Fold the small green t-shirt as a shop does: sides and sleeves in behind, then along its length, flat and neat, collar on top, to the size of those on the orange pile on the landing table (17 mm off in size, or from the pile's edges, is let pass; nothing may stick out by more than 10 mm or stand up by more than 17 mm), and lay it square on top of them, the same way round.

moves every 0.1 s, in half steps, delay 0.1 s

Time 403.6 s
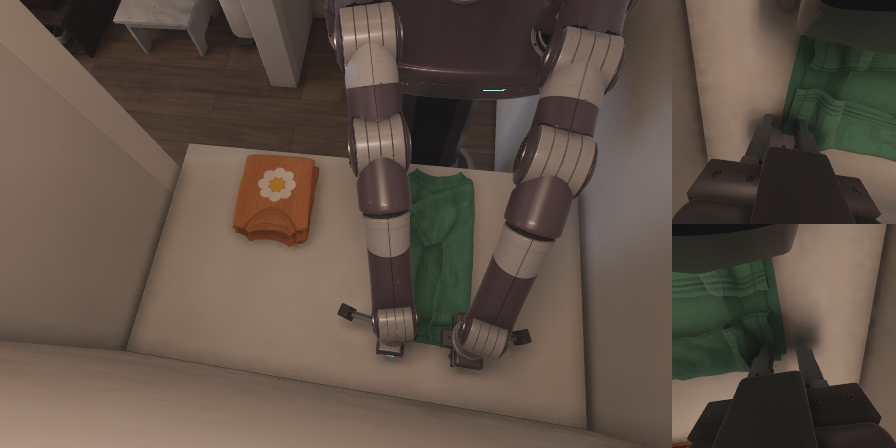C570 R511730265500600499487499401035e505637325 L543729261499600500512500599034e564634315

R501506511504500498500 L503506513504502498500
R501506511504500498500 L501504511504502498500
R501504511506500499500 L501504511504500498500
R501506511 L502504510
R501506508 L502504507503500500500
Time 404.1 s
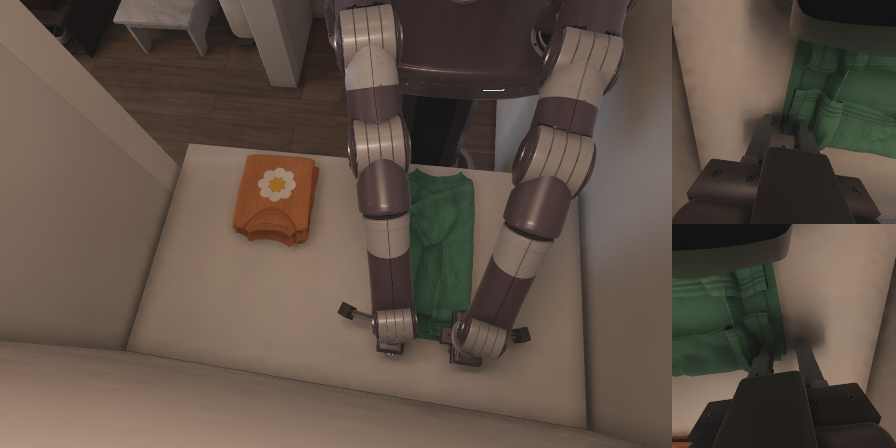C570 R511730267501600504487504401035e505637324 L543730263500600504513496599034e564634315

L501504506
hold
L500504503
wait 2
R501506506 L500506503
R501508506
hold
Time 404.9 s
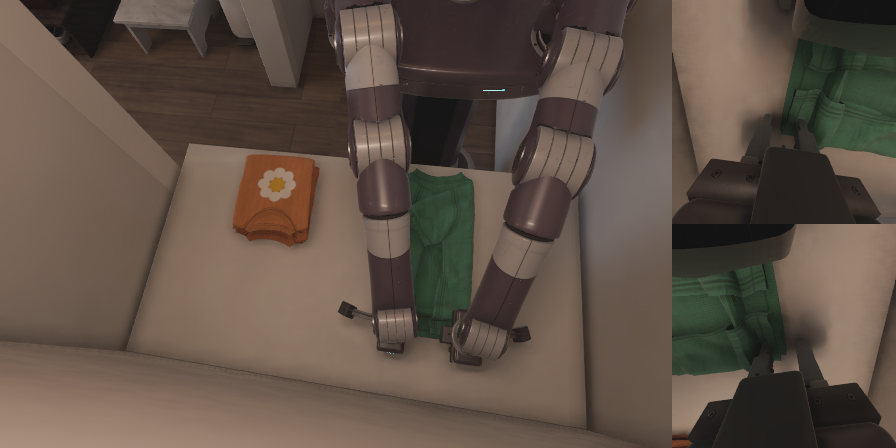C570 R511730268500600504487505401035e505637324 L544730264500600505513495599034e564635315

R500508503 L500508503
R500510503
hold
R501508506 L502506504
R499508507502500501495 L501508506500500500496
